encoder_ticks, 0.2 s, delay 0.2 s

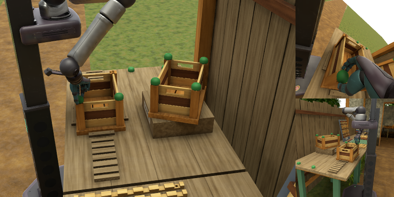R joints 52 85 -42 114 -101 -73 -36, 73 -204 187, 0 0 -100, 50 87 0, 43, tips 15 17 124, 24 74 125, 6 75 125, -10 43 56, -22 42 51. Torso joints 996. Base. Camera -212 -1546 977, 36 78 -51, 91 -42 1
2638,3020,1564,3351,902,1221,1636,43,15,17,124,24,74,125,6,75,125,-10,43,56,-22,42,51,996,0,0,2048

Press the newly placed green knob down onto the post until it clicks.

2635,3013,1560,3357,898,1218,1636,44,15,17,124,24,76,125,6,76,125,-10,41,63,-22,40,56,996,0,0,2048
